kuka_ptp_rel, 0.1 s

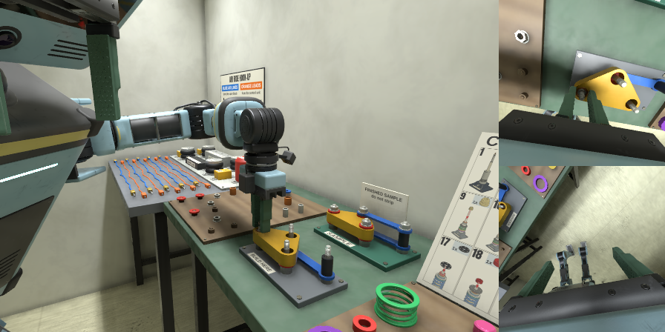R joints 161 39 -82 106 -52 109 -104, 398 -169 311, 0 0 -100, 0 -100 0, 110. L joints 131 44 -92 103 95 -91 93, 525 214 59, 0 0 -100, 56 -83 0, 23. Torso joints 285. Base. Camera 558 -380 317, -9 97 -22, 100 9 -1

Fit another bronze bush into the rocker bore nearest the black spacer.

L: PTP_REL {A1 0.41, A2 -0.04, A3 0.33, A4 -0.06, A5 0.42, A6 -0.54, A7 0.02}
L: GRIP(29.0)
